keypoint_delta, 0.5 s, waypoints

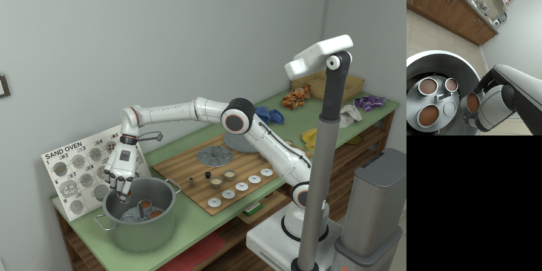R -321 921 1121, -23 97 2, -3 1 -100, 27, tips 22 33 176, 22 100 178, 9 64 88, -15 61 79, -31 59 72. Base. Camera 1110, -1 51 86, 100 2 0

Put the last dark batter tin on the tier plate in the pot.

R497554502495500481496499512t502511498i501489498m500500500r500501500l501500500 B500500500
